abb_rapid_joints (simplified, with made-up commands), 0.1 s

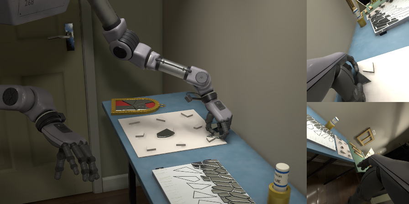R joints -34 8 132 159 47 -168, 331 -243 971, 25 -33 -91, 96 -1 27, 96, tips 15 -12 123, 26 105 124, 5 106 125, -16 106 122, -40 102 103. L joints 11 23 60 52 -45 -49, 487 427 804, 1 0 -100, -93 37 -1, 19, tips 16 -22 108, 23 -69 109, 5 -44 72, -11 -40 64, -27 -38 58. Torso joints 702. Base. Camera 906 -954 1539, -41 83 -38, 90 45 -1
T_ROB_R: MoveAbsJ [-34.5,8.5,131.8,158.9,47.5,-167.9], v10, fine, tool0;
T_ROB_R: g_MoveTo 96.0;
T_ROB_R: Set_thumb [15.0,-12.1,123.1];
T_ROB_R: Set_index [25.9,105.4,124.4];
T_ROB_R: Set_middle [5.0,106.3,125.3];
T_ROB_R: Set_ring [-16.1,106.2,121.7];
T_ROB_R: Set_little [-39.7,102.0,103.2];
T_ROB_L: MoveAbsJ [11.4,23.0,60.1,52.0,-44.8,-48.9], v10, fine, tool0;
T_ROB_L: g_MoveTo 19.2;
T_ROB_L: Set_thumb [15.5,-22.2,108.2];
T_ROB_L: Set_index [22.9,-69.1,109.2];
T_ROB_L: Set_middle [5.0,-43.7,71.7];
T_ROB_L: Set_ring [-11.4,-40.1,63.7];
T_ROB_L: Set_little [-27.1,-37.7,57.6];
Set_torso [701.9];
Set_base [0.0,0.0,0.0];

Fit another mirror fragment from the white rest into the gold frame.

T_ROB_L: MoveAbsJ [10.2,23.5,62.7,51.3,-45.6,-47.1], v150, fine, tool0;
T_ROB_L: g_MoveTo 4.2;
T_ROB_L: Set_thumb [15.5,-29.2,106.2];
T_ROB_L: Set_index [21.9,-63.1,107.2];
T_ROB_L: Set_middle [5.0,-43.7,69.4];
T_ROB_L: Set_ring [-11.4,-41.1,61.7];
T_ROB_L: Set_little [-27.1,-38.7,55.6];
Set_base [0.1,0.0,0.0];
